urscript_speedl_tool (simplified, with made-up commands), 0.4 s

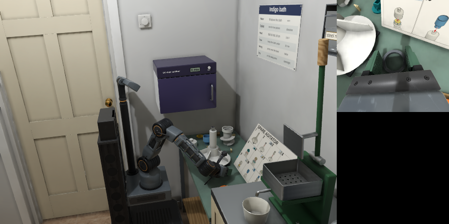R 274 922 1393, 64 49 59, 68 0 -73, 55. Base. Camera 963, -2 36 93, 100 6 0

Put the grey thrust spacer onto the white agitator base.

speedl(in_tool([0.193, -0.066, -0.079, -0.06, 0.00, 0.03]), a=5)
rq_move(121)
set_base([0.000, 0.000, 0.000])
